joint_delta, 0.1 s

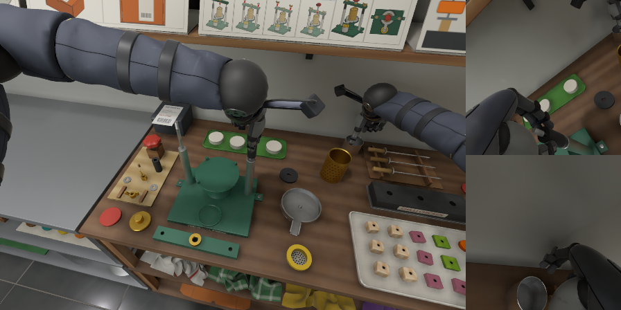R joints 82 34 -92 55 -127 64 -112, 737 -344 74, 0 0 -100, 81 -58 0, 72, tips 15 4 125, 24 90 125, 6 90 125, -10 41 66, -22 39 60. L joints 113 22 -104 113 69 -75 91, 502 6 223, 1 1 -100, -100 9 -1, 13, tips 15 -31 124, 24 -59 126, 7 -58 125, -10 -43 56, -22 -42 51. Torso joints 640. Base. Camera 129 9 572, 68 8 -73, 11 -99 0

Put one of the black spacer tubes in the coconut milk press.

R500501500501500500500499t500500500i500500500m501500500r500500500l501500500 L488498492503482504510487t500492498i499505498m500504498r500501500l501501501 B500500500
